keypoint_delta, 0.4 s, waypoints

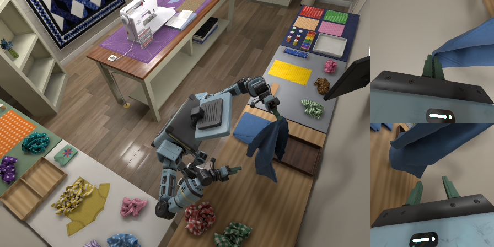R 211 1171 460, 92 27 29, 29 -95 -4, 50. L 421 916 630, 32 14 -94, 35 90 25, 3. Base. Camera 1576, -6 82 56, 100 8 0

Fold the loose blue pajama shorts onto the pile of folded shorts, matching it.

R494547491500494509498494504 L495488489496495497499503500 B499501500
